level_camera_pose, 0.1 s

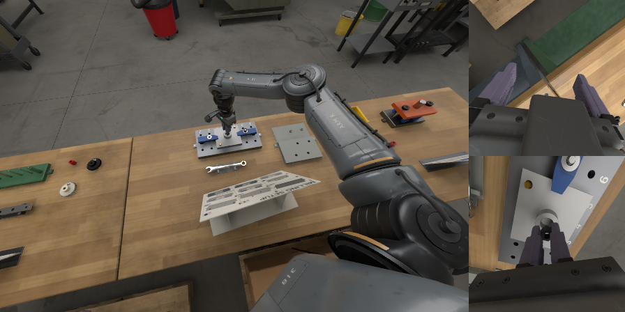R -39 664 498, 0 100 0, -66 0 75, 16. L -457 659 -261, -34 94 6, -81 -32 50, 94. Base. Head -41 63. Camera 778, 0 89 45, 100 0 0
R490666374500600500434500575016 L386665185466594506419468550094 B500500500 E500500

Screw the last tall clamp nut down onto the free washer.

R490666374500600500434500575010 L385664185466594506419468550094 B513522500 E501500
